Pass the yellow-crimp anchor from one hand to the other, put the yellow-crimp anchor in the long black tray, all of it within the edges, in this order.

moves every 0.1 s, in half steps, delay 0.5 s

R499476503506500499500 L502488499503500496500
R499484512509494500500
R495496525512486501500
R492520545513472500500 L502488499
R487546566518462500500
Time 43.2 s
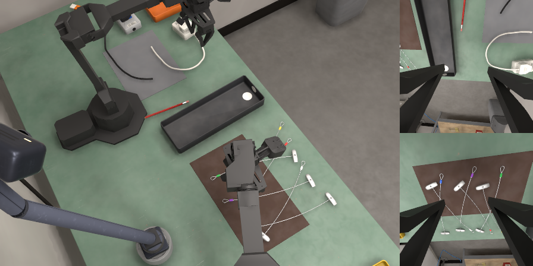C561 R514770360500600497453502588066 L484746471498600499454500589066

R486566571517458498500
R486576567513460500500
R488570550508468498500
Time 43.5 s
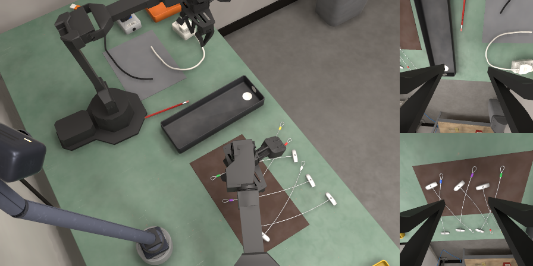C561 R515770360500600498453502588066 L484746471498600499454500589066

R491554534504480500500
R494528523502488499500
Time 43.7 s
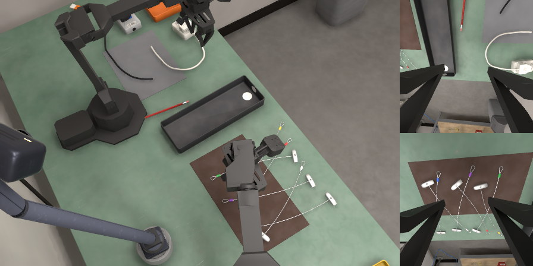C561 R514772363500600500448500585066 L484746471498600499454500589066

R493504517504494500500
hold
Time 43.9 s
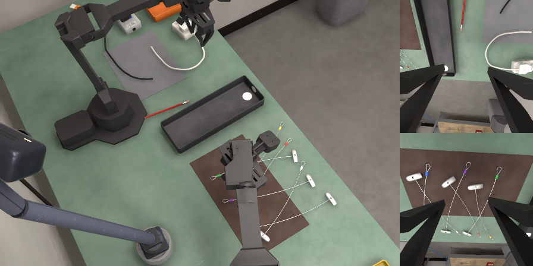C561 R514779368500600503438498579066 L484746471498600499454500589066

hold
R494480510507500501496
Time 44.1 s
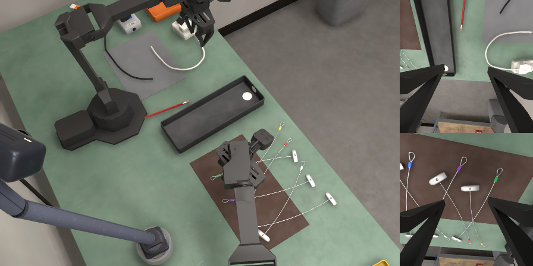C561 R513787371500600503431497572066 L484746471498600499454500589066

R492494511505506504500
R491510509501514506500
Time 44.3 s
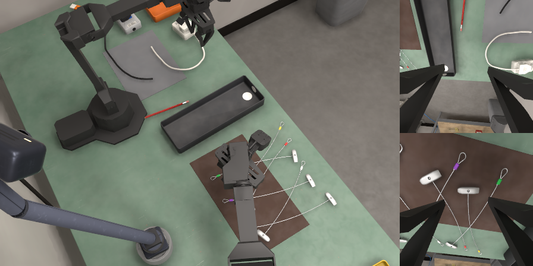C561 R513792373500600502428498570066 L484746471498600499454500589066

R491524509499516507500
R495526512499514507500
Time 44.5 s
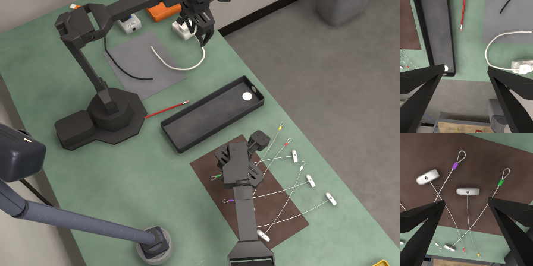C561 R513793373500600502428499569066 L484746471498600499454500589066

R499520512
R504512512504506503500
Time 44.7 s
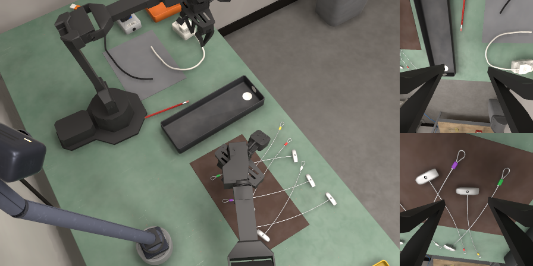C561 R513793373500600502428498569062 L484746471498600499454500589066

R507500512
hold
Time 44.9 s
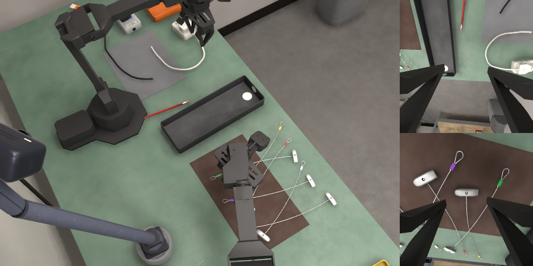C561 R512795373498600501430498571062 L484746471498600499454500589066

hold
hold
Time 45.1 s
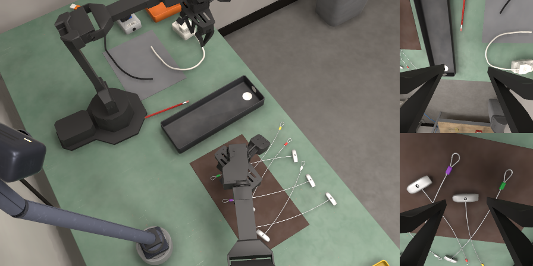C561 R511799373497600499433499574062 L484746471498600499454500589066

R505482509504502500460
R505482509504502500460
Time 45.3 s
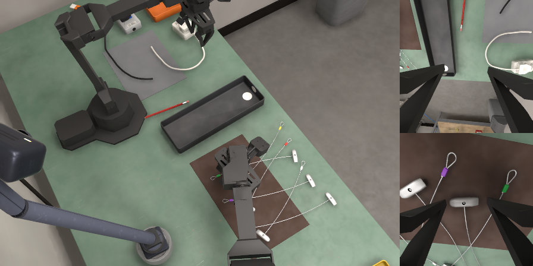C561 R511802373496600498434498575062 L484746471498600499454500589066

R505482509504502500460
R505482509504502500460
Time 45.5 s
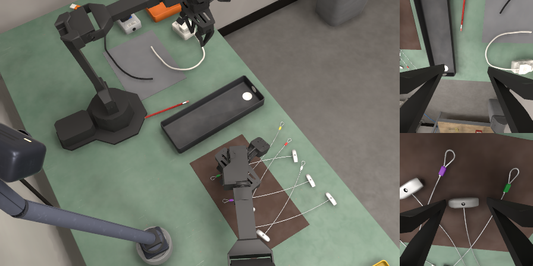C561 R511803374496600498434498575062 L484746471498600499454500589066

R505482509504502500490
R505482509504502500490
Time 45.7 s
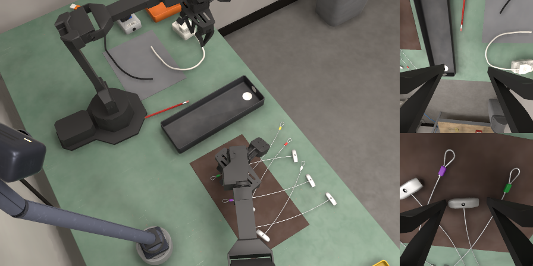C561 R511803374496600498434498575062 L484746471498600499454500589066

R505482509504502500490
hold
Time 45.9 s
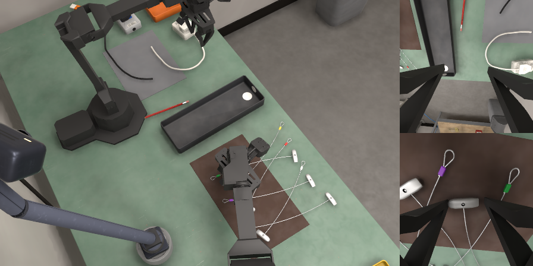C561 R511803374496600498434498575050 L484746471498600499454500589066

hold
hold
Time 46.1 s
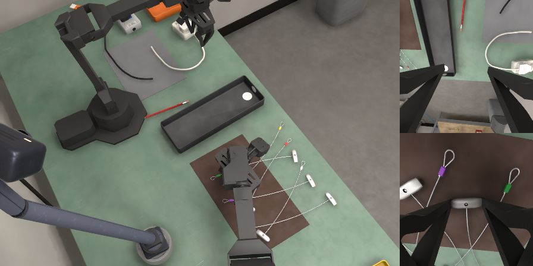C561 R511803374496600498434498575044 L484746471498600499454500589066

hold
R505448509507502501500
R503410510512502501500
R502358512530502502500
R502308517551504502500
R501280515558512503500
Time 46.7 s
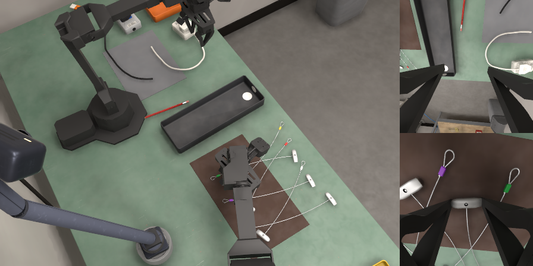C561 R511803374496600498434499575044 L484746471498600499454500589066

R504284507551522507500 L503486496502500495500
R506292506550532512500 L508474485502502487500
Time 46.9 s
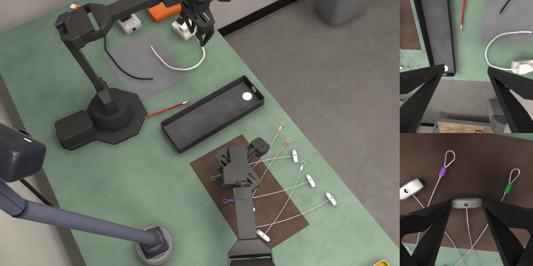C561 R511803373496600497434499575044 L484746471498600499454500589066

R513296511551540516500 L514458467506502477496
R530306534559548521500 L528434438507506462500
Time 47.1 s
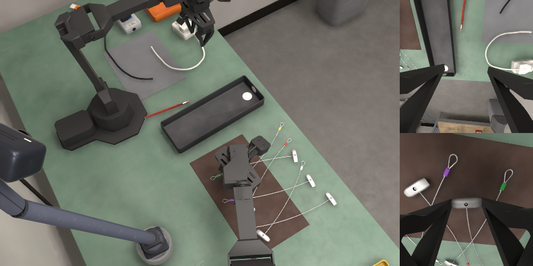C561 R511797373495600501434496575044 L484746471498600499454500589066

R549324558566554526500 L541418410508510448495
R574352587573560531500 L552410389504516439500
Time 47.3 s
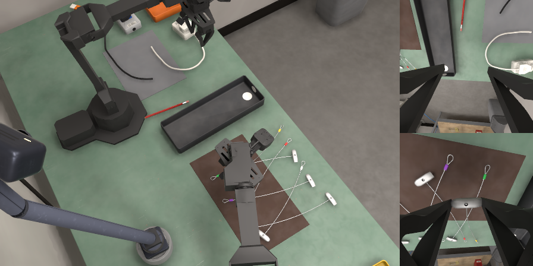C561 R511781375495599516437484576044 L484746471498600499454500589066

R595370610582562535500 L557408374501520434497
R605378621589560539500 L560412366494522433500
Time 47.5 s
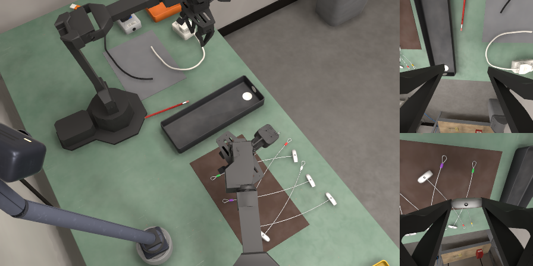C561 R511769375493596527444474579044 L484746471500600500454500589066

R603378617591554542500 L561418359487522432497
R577366581579544546500 L561426356481522435500
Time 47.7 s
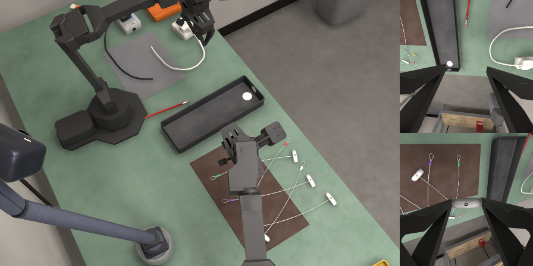C561 R512757378492591541457460581044 L486741466509600502455502589059

R544348540567536548500 L562430353476522438497
R511336499550528551500 L565436350471524441500
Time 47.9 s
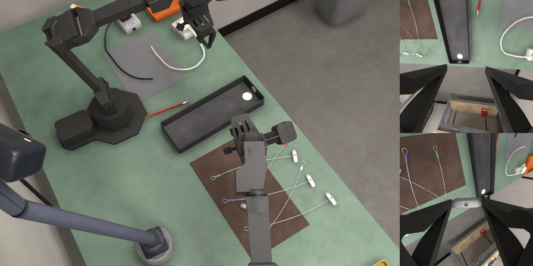C561 R517749385493582557475444579044 L491735458525597503459508591056

R488342473535520549500 L564438348467524443500
R476362456520516546500 L561444352466522448500
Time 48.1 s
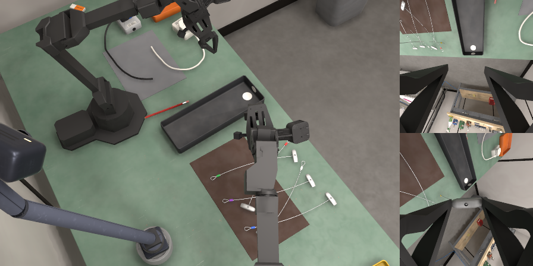C561 R525741395496566575495425566044 L496729448541591500467515593053

R472402452505514543500 L557452361464520454497
R471440454496510539500 L547464384470516464500
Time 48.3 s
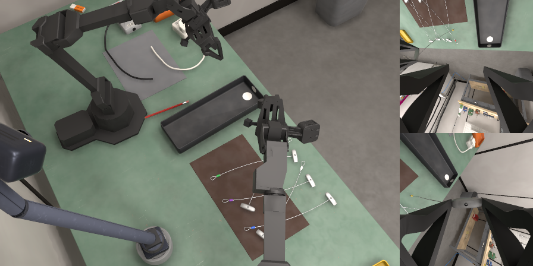C561 R531735402499550586513414550044 L502724437556583493475525594050

R471454459493508533500 L533472414475512475500
R478454467498506522500 L519480447484508483500
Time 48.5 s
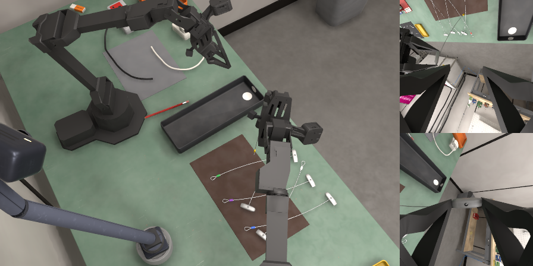C561 R533728404499542591530413540044 L508721425567573483486534593050

hold
hold
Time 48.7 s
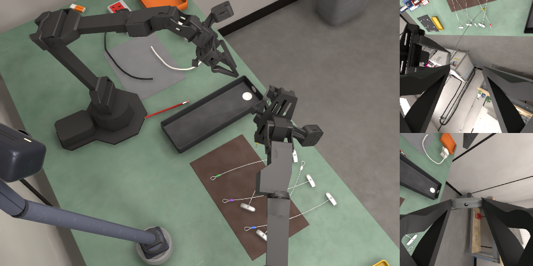C561 R532720401499538592543417535044 L513716414575560473497544590047

hold
hold
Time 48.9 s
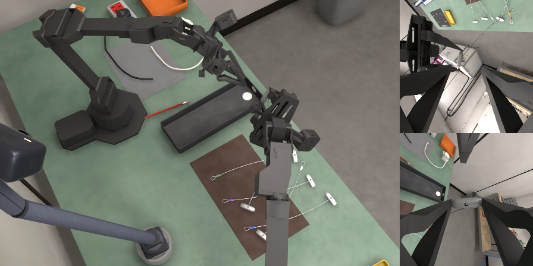C561 R530720399497542591553424537044 L517714405579551465505551586047

hold
hold
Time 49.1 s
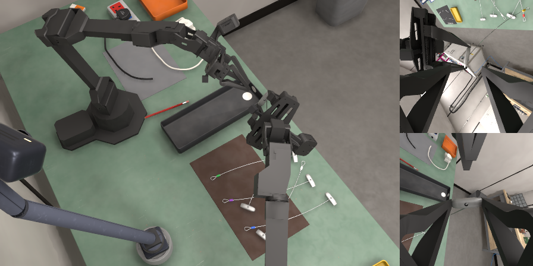C561 R529721397496545589559429538044 L518714401580547461509554584047

hold
hold
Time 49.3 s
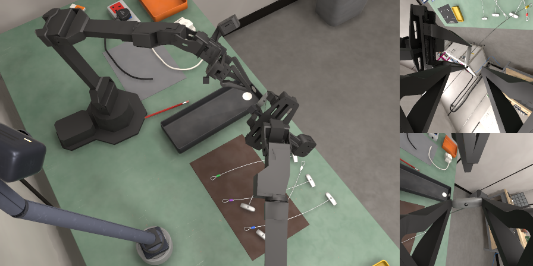C561 R528721397496546589559429539044 L519713400580546461509555583047

hold
hold
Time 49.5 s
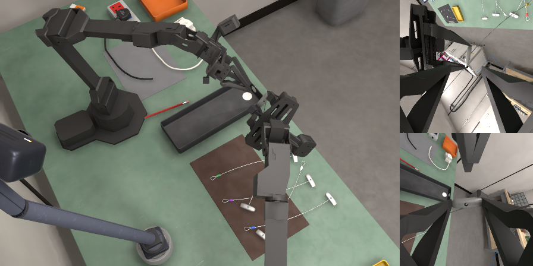C561 R528721397496546589559429539044 L519713400580546461509555583047

hold
L514502488502502492492
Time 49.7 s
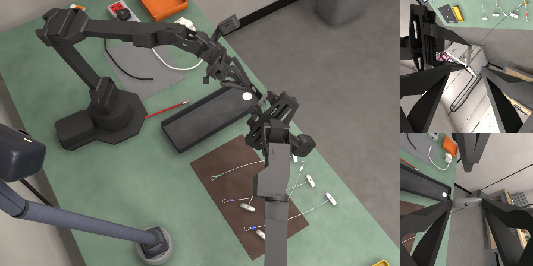C561 R528721397496546589559429539044 L519713400580546461509555583047

L530514480507504487488
L542522473509504486500
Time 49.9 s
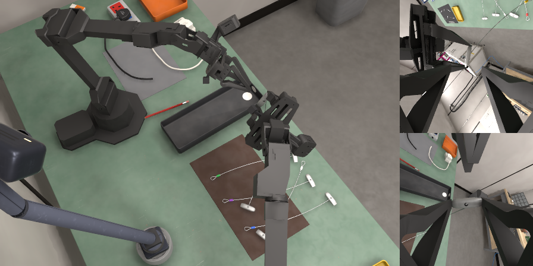C561 R528721397496546589559429539044 L519713400580546461509555583047

L545522469508504489500
L540514474504502491500
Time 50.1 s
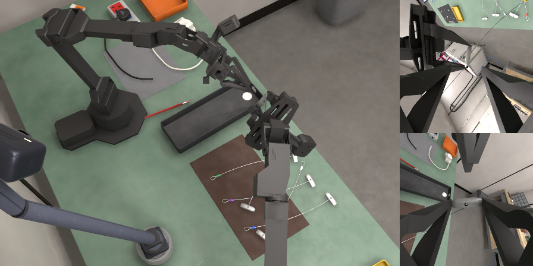C561 R528721397496546589559429539044 L519713400580546461509555583047

L535502477
L525486482
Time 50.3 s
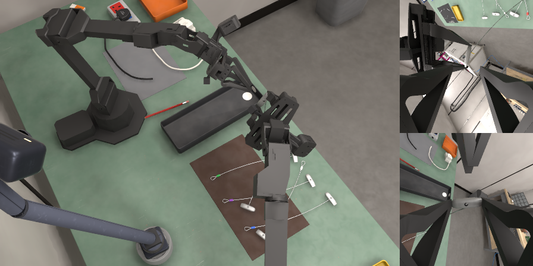C561 R528721397496546589559429539044 L520714400580545461510554584037

hold
L506474490498502492466
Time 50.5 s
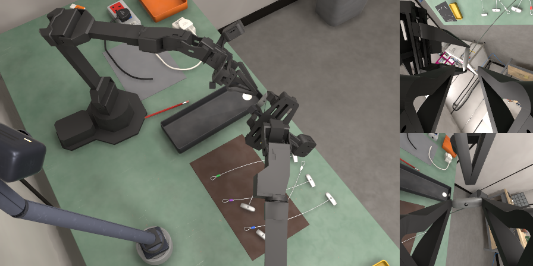C561 R528721397496546589559429539044 L523717398581544462512551585035

hold
hold
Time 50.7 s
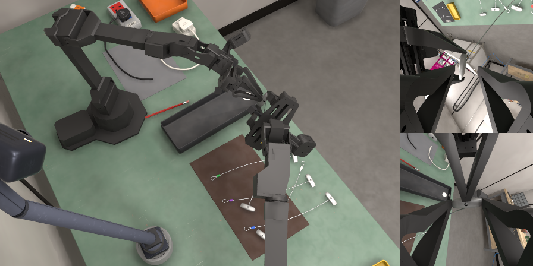C561 R528721397496546589559429539044 L527721397581544462513550586035

L502474499
hold
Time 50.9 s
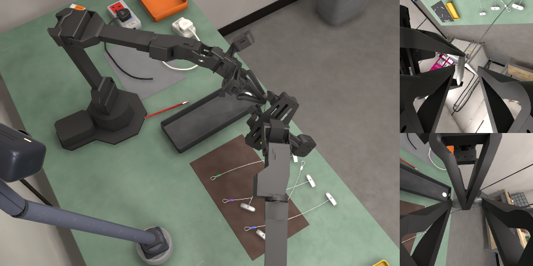C561 R528721397496546589559429539044 L529722396581544462513549586035

L504478507
hold
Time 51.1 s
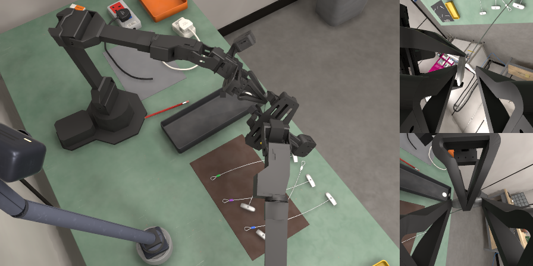C561 R528721397496546589559429539044 L529722395581544462513549586024

hold
hold
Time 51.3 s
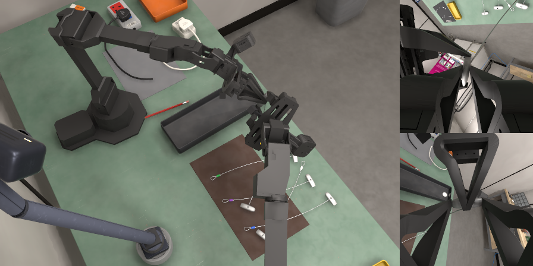C561 R528721397496546589559430539044 L528721394581543461515550586010

hold
R494444485511500499522
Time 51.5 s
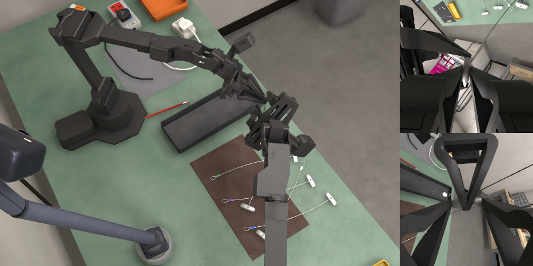C561 R528721397496546589559430539044 L528721394581543461515549586008

hold
hold
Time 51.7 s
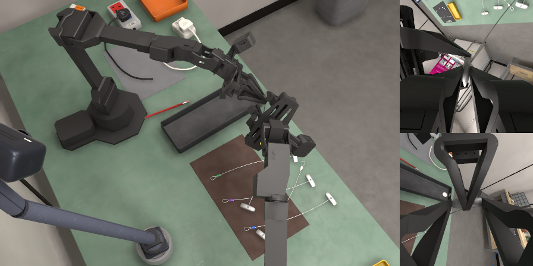C561 R528721397496546589559430539044 L528721394581543461515549586008

hold
hold
hold
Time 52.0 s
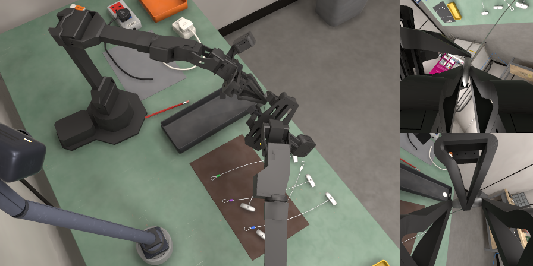C561 R528721397496546589559430539044 L528721394581543461515549586008

hold
hold
